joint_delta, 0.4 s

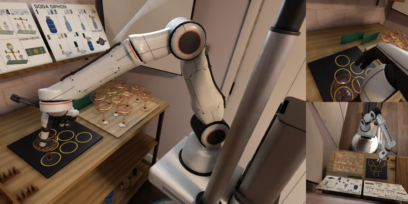R joints -49 21 104 -67 62 116, 568 372 156, 22 23 -95, 68 -73 -2, 113, tips 22 -1 177, 34 133 179, 9 133 178, -14 58 91, -31 56 82. Torso joints 538. Base. Camera -103 612 699, 51 -70 -50, -77 -63 11

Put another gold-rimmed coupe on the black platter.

R549417575495549512501t500500500i500499500m500500500r500499502l501500502
